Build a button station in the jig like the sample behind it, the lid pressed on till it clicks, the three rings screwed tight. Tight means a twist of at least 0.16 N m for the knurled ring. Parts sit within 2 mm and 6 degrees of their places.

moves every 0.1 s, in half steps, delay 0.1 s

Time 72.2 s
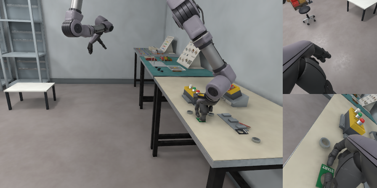C520 R581606456500600500503500600008t515527609i522558610m505544567r489540559l473537554e551490458 L423550629528592529596472496096t515512623i526395624m505394625r484394622l460398603e407510538

Rt500491500i501513500m500500505r500500505l500500504
Rt500490502i501512500m500500505r500500505l500500503
Rt500490504i501509500l500500502
Rt500491504i501507500
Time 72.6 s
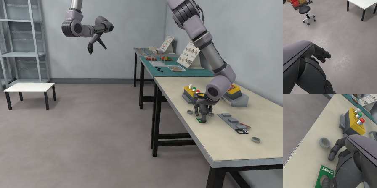C520 R581606456500600500503500600026t515517609i523573610m505543573r489540565l473537558e551490458 L423550629528592529596472496096t515512623i526395624m505394625r484394622l460398603e407510538

Rt500491504l500500501
Ri500501500
Rt498490503
hold
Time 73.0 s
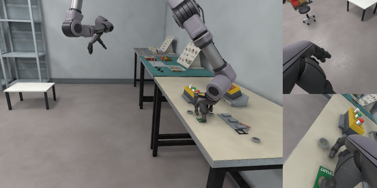C520 R582606457499600500503500600029t517516611i524577610m505543574r489540566l473537559e551490457 L423550630528592529596472496096t515512623i526395624m505394625r484394622l460398603e407510538

Rt497489503
R496502498t497488504
R496494498
R493484497501500497500t496488503
R491474501496500490500
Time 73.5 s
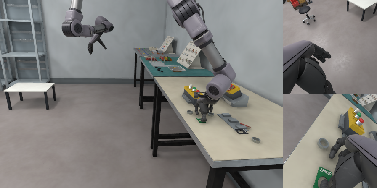C520 R582605457499600499503501600034t516512613i524577610m505543574r489540566l473537559e550488455 L423550630528592529596472496096t515512623i526395624m505394625r484394622l460398603e407510538

R491466508489500483500t500503498
R489464509487500480500t502509496
R489468509488500481500t502510495
R490478506491500486500t501507496
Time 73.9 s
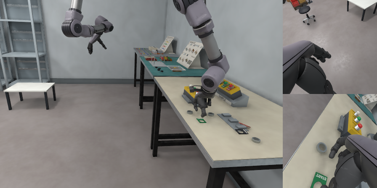C520 R580599457510599492503508600037t514508613i524577610m505543574r489540566l473537559e548474442 L423550629528592528596472496096t515512623i526395624m505394625r484394622l460398603e407510538

R493486504494500490500
hold
hold
R500500500
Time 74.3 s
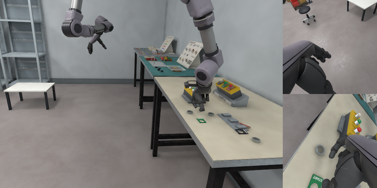C520 R579595458517598487504513599030t515515609i524577610m505543574r489540566l473537559e548468438 L423550629528592529596472496096t515512623i526395624m505394625r484394622l460398603e407510538

hold
R502500499
R510498489
R519496478499502503500
R526496474503514512500
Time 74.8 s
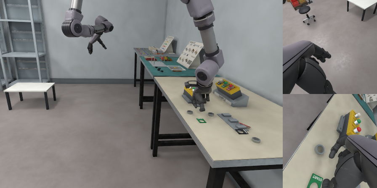C520 R580595457517598487504512599030t515516609i524577610m505543574r489540566l473537559e549468438 L423550629528592529596472496096t515512623i526395624m505394625r484394622l460398603e407510538

R526496477507530526500
R522498482504544536500
R518500487499550539500
R515500490493556538500
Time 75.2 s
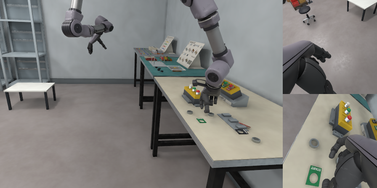C520 R584594452494599488526513596030t515516609i524577610m505543574r489540566l473537559e552471442 L423550629528592529596472496096t515512623i526395624m505394625r484394622l460398603e407510538

R512500490487558536500
R508500490482558531500
R506502491478560526500
R501502494477558519500
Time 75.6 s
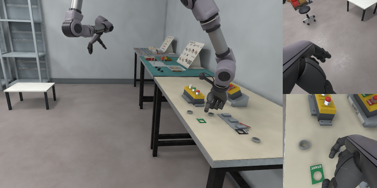C520 R586594449464592487558533575030t515516609i524577610m505543574r489540566l473537559e552471443 L423550629528592529596472496096t515512623i526395624m505394625r484394622l460398603e407510538

R498502497477554512500
R496502498478550507500
R496502498479550504500
R496502500478550502500
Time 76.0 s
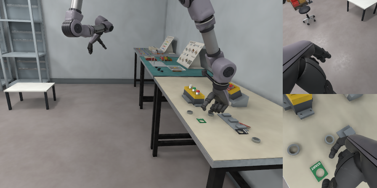C520 R585594449451586490577549541030t515516609i524577610m505543574r489540566l473537559e548471440 L423550629528592529596472496096t515512623i526395624m505394625r484394622l460398603e407510538

R494502502474552500500
R493502500473556498500
R493502500472562494500
R494500502470564490500
